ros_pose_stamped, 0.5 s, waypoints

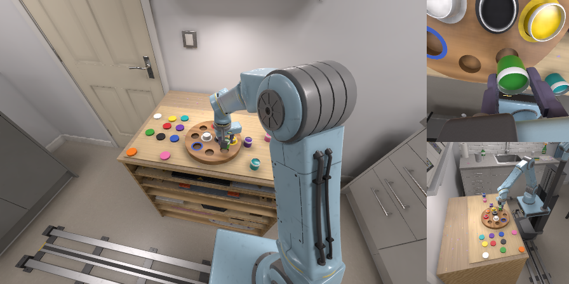R 474 247 97, 0 0 -100, 41 -91 0, 38. Base. Camera 19 199 582, 67 12 -73, 18 -98 0
pose: {position: {x: 0.4739, y: 0.2469, z: 0.0966}, orientation: {x: 0.977, y: 0.212, z: 0.000, w: 0.002}}
gripper: {position: 0.0380}
base: {forward: 0.0000, left: 0.0000, turn_left: 0.000}

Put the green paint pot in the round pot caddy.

pose: {position: {x: 0.4725, y: 0.2483, z: 0.0874}, orientation: {x: 0.977, y: 0.211, z: 0.000, w: 0.001}}
gripper: {position: 0.0290}
